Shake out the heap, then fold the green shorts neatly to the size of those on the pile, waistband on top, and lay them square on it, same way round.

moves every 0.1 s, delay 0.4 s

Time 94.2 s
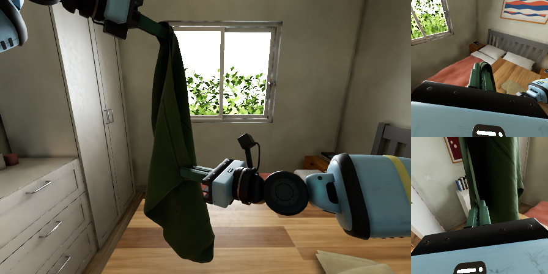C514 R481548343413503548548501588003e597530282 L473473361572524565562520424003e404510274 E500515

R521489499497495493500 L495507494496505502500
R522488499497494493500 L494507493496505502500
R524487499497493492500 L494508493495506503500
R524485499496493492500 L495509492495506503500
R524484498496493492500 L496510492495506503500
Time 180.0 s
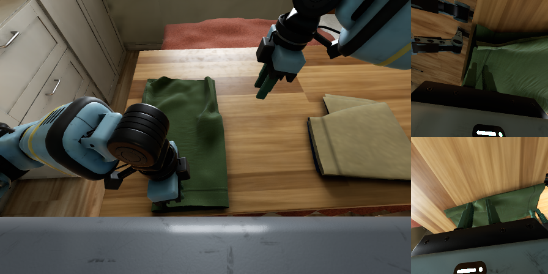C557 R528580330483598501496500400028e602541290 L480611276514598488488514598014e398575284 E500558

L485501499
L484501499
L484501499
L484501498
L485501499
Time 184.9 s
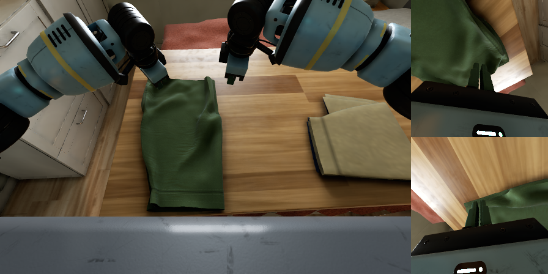C557 R512594356494596527482525405006e580544299 L457602362498595531434475571005e403560292 E500558

R484508513505503501500 L492508508
R484508512505503502500 L490501509
R484508511505502501500 L488500509
R484507511504502501500 L487501510
R484506510504502501500 L487501510
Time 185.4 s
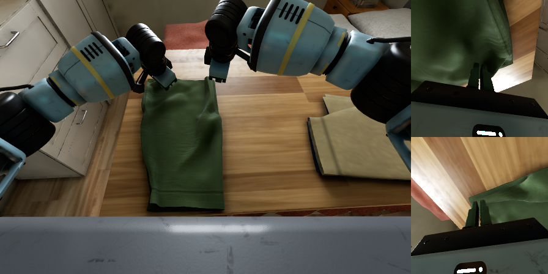C557 R504599364498593536477535409006e569546300 L457613372498593537426473562005e409565293 E500558

R485506509504502501500 L487501511
R487506508504502501500 L487501511
R492509506 L488501510
R497512504 L488501509
R500514503 L489501508
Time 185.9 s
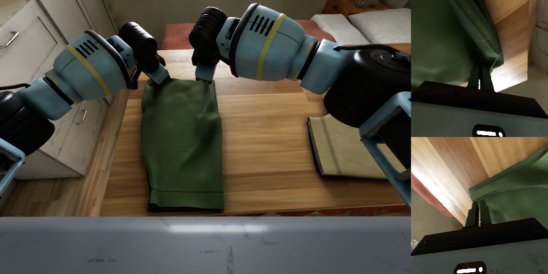C557 R495603370498590544472541413006e559549301 L451614377498593537426473562005e409564293 E500558

R500514503 L491501507
R500513503 L495500505
R501512503e498503499
R505508502e503500500
R509503501
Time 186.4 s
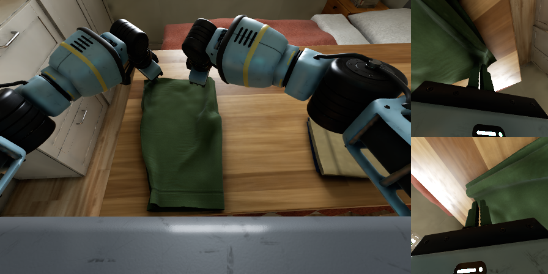C557 R491608373498588547470544415006e553552300 L445615382498593537426474562005e410563294 E500558

R511500501
R512501500
R513501500
R514501500
R514501501
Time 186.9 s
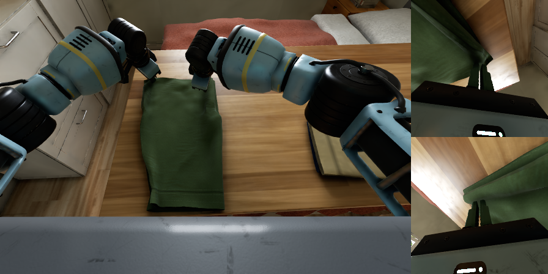C557 R493613374498588547470544415006e553554300 L443615383498593537426473562005e410563294 E500558

R514501501
R513501501
R512501500
R512501500
R511499500 L500498499
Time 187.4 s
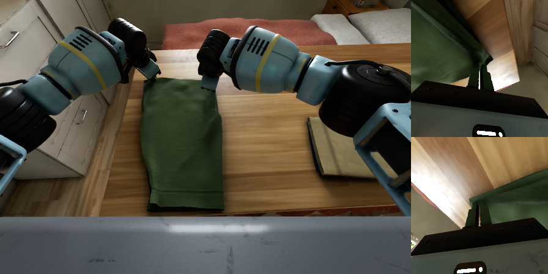C557 R500614374498588547470544415006e560554300 L443615383498593537426473562005e410563294 E500558

R507492498 L498488496
R504483495 L496477493e487489499
R503479492499499500500 L494475489499503501500e484487499
R506479491497498500500 L494478486496508501500
R509481488494496500500 L492481483495511501500
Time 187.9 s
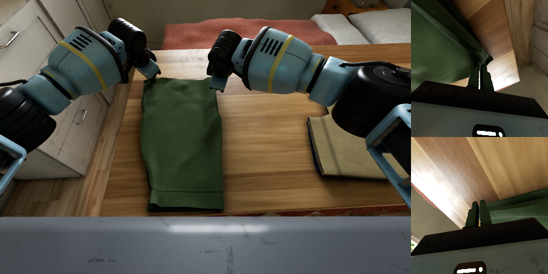C557 R506614374498588547470544415006e566555300 L443614383498593537426473562005e410563294 E500558

R512479486492495500500 L491481482495512501500
R514480483490494500500e517485498 L490483479494514502500
R516479481490493500500 L489483477493515502500
R516482480490493500500 L489485474493514502500
R514485478490494500500 L491488473493514502500
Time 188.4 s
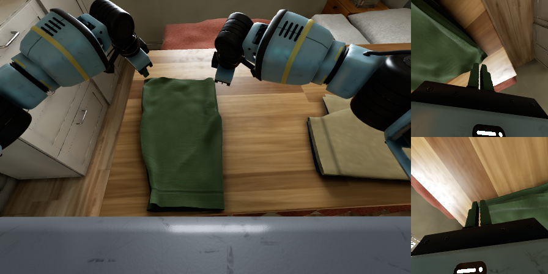C557 R510604370496590543473541413006e573549300 L440603377500594534433475570005e402558292 E500558

R509489477490494500500 L494490472494515501500
R505493476490493501500 L496492471494515500500
R502495475491493503500 L498494470493514499500
R501496474491494503500 L501495469493513498500
R501497473492494503500 L502495468494512498500e485497490
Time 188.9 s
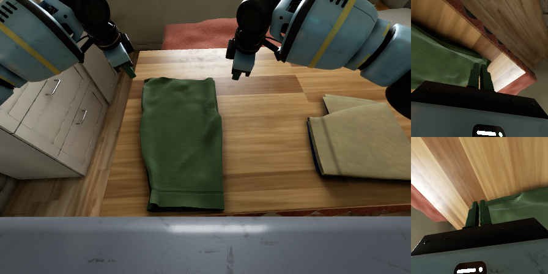C557 R518594360492596526484525404006e583543298 L435594364504598522455482587005e392554288 E500558

R500498473492495503500 L501496468495512498500
R501499474492495503500e510500496 L501497470495511498500
R500499477494496502500 L501499473495509498500
R501499487496497501500 L501500484497505499500
R500500495498499501500
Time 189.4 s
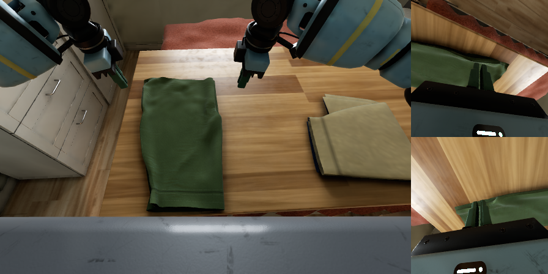C557 R520590346486599509496509400006e589544296 L435591347510599509478493597005e384553283 E500558

L500500500
hold
hold
hold
hold
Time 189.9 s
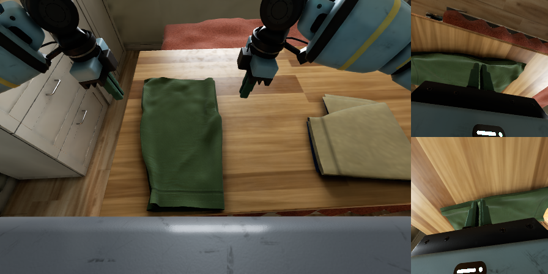C557 R520590337483599499502500400006e593544294 L435590337513599502491499600005e379554279 E500558

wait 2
R493504499500499499540 L505504500500500500540
R487508499500498499540 L510508499500500500540
R484511498500498498540 L513512499500500500540
R484512498501498498534 L514513499500499501530
R483513498501497498500 L514514499
R483514498500497498500 L513514499
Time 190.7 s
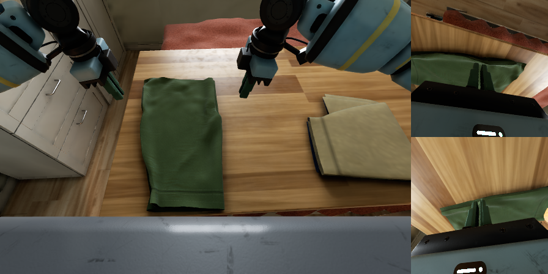C557 R519590337483599499502500400010e592544295 L436590337513599502491500600013e380554280 E500558

R484516498500497498500 L512516499500499501500
R486517499501497499500 L512517499
R488518499501497499500 L511518499499499501500
R490518499500498498500 L509518500
R491519499500498498500e489505502 L506519500
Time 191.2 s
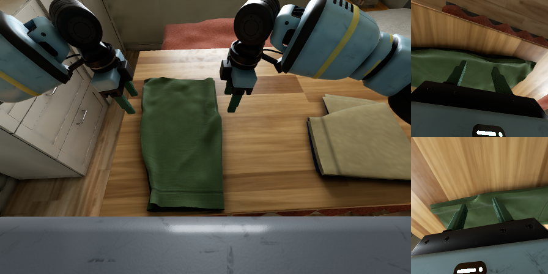C557 R510597336487599499507500400058e584547297 L443597336512599502490500600058e383557282 E500558

R493519500 L505518500
R495519500 L505517500
R496519500 L505517500
R497517500 L503516501
R498515500 L501515500
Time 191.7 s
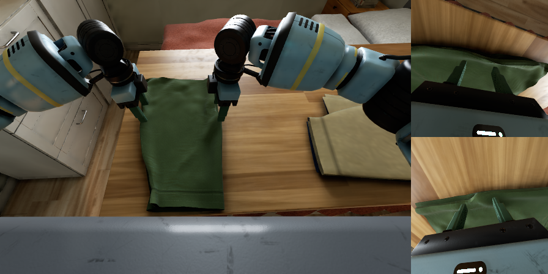C557 R504607335490599499511500401058e577551298 L448607336511599501489501599058e387562283 E500558

R499510500 L500509500
L500503500
hold
hold
hold
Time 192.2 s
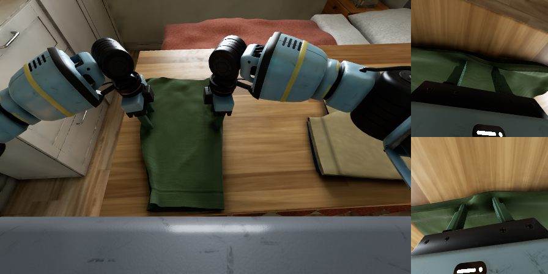C557 R502616335490599499512500401058e575556298 L450616336511599501489501599058e389566283 E500558

R500501500 L500502500
R499502500
R499503500 L500503500
L500504500
R499502500
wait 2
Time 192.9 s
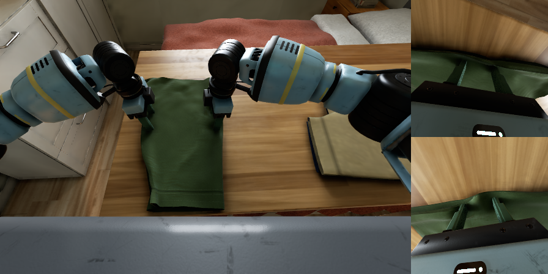C557 R501617335490599499512500401058e575556298 L450617336511599501489500599058e389567283 E500558

hold
R500502500500499500497 L501503500500500500497
R500503500
R500503501500500500497
L500503500500500500497
R500503501500500500497
L500503500500500500497
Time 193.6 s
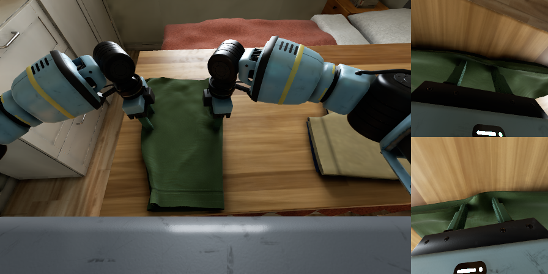C557 R501617335490599499512500401055e574557298 L450617336511599501489500599055e389567283 E500558

R500502501501500500497
L500503500500500500497
R500503501500500500497
L500503500500500500497
R500503501500500500497
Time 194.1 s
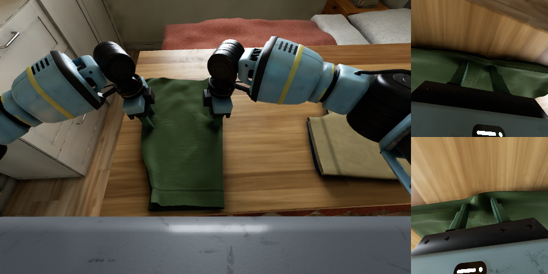C557 R501618335490599498512500401048e574557298 L450617336511599502489500599050e389567283 E500558

L500503500499500500497
R500502501501500500497
L500503501500500500497
R501503501500501500497
L499503500500500500497
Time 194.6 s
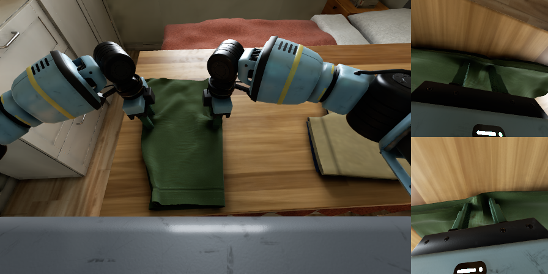C557 R501618335490599498513500401042e574557298 L450617336511599502489500599043e389567283 E500558

R500503501500500500497
L500504500500500500497
R500502501501500500497
L500503500500500500497
R501503501500500500497
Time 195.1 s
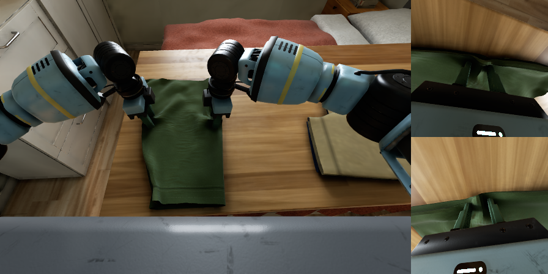C557 R501618335490599499512500401035e574557298 L450617336511599501489500599038e389567283 E500558

L499504500499499500497
R500503500500500500497
L500504500500500500497
R500503501500500500497
L500504500500500500497
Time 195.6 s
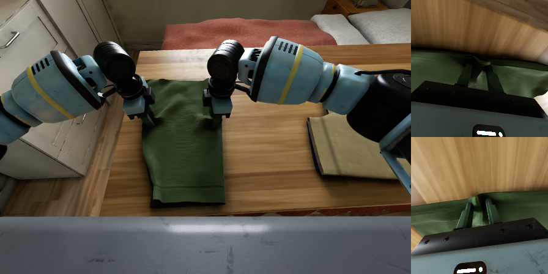C557 R501618335490599499512500401029e574557298 L450617336511599502489500599031e389567283 E500558

R501503501500500500497
L500504500499500500497
R500503501500500500497
R500503501500500500490 L499504500500500500490
R501503501500500500490 L499504500500500500490
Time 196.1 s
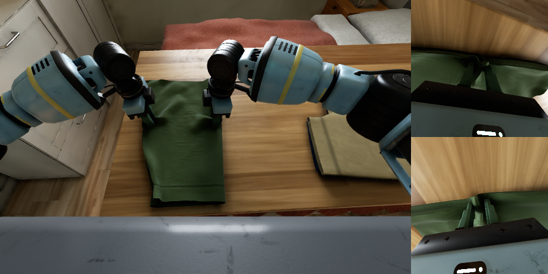C557 R501618335490599499512500401022e574557298 L450617336511599502488499599026e389567283 E500558

R501503500500500500493 L500504500500500500492
R500503500500500500494 L500504500499500500492
R500503500500500500494 L499505500499500500494
R500503500500500499495 L499504500500500500494
R500503500500500499495 L499505500500500500495
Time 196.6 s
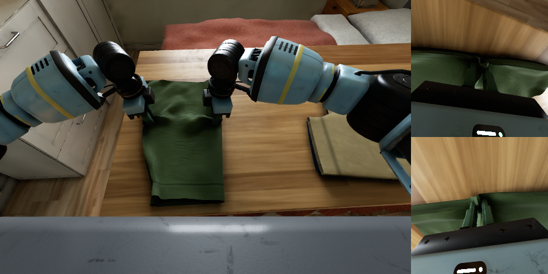C557 R501617335489599499512500401011e574557298 L450617336511599502488500599012e389567283 E500558

L499505500499500500495
L500505500499500500495
hold
hold
hold
